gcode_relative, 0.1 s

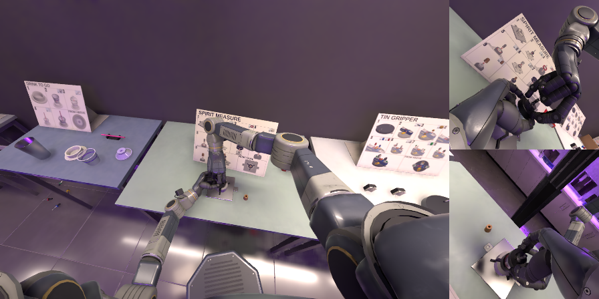R 464 -47 120, 0 1 -100, -100 5 0, 36, tips 15 21 124, 23 72 125, 6 73 126, -10 40 66, -22 39 59. L 464 -45 96, -1 -100 0, -100 1 0, 28, tips 15 -17 124, 15 -75 125, 7 -45 62, -10 -43 56, -22 -42 50. Base. Head -9 50. Camera 111 -11 730, 64 -10 -77, -15 -99 0

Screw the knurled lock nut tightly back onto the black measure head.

T1 G91 G1 X0.0 Y-0.1 Z0.4 A-0.1 B0.0 C8.2 S35.4
T2 G91 G1 X0.0 Y0.0 Z0.0 A0.0 B0.0 C0.0 S12.8
